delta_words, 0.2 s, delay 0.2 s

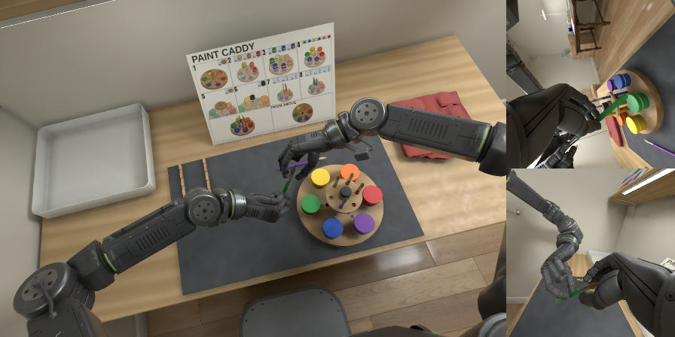R 29 644 262, -37 79 -49, -93 -30 22, 17, tips 12 23 104, 20 54 105, 5 51 105, -8 34 56, -18 33 50. L 3 694 221, 52 58 63, -79 6 61, 4, tips 12 -28 105, 20 -45 105, 6 -45 106, -8 -35 49, -18 -34 45. Base. Camera 894, -8 91 40, 100 9 0

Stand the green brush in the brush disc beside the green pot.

R left 2 down 3 near 2 close 13t500506500i500492500m500492500r500500499l500500500 L right 0 close 4t501491497i499503499m499505498r500501501l500500500 B500500500
